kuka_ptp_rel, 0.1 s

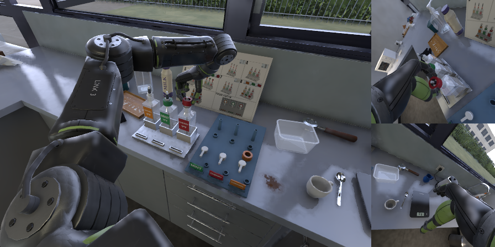R joints 98 23 -61 80 -120 100 -133, 585 -108 371, 0 0 -100, 100 0 0, 96, tips 15 -12 123, 21 106 124, 4 106 125, -13 107 122, -28 104 102. L joints 111 56 -113 81 74 -112 114, 466 481 203, -17 -4 -98, 18 -98 0, 29, tips 14 -25 124, 24 -68 125, 7 -69 125, -10 -43 56, -22 -42 51. Torso joints 449. Base. Head 48 41. Camera 81 65 577, 50 56 -66, 74 -67 0

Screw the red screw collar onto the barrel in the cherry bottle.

L: PTP_REL {A1 -0.11, A2 0.04, A3 -0.02, A4 -0.10, A5 -0.08, A6 0.15, A7 -0.08}
L: GRIP(13.3)
